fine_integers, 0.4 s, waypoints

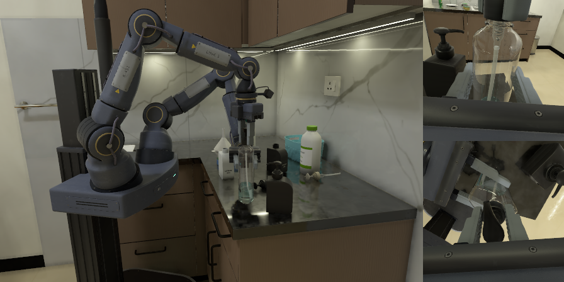R 469 -22 207, 0 0 -100, 72 -70 0, 30. L 470 -26 123, 18 -98 -9, -98 -18 0, 51. Base. Camera 582 -911 411, -24 94 -22, 97 24 -3
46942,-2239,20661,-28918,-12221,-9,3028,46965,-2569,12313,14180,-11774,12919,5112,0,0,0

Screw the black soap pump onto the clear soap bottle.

47003,-2266,20689,-29022,-12175,-40,0,46920,-2505,12402,14125,-11778,12956,4596,-7,-2,4
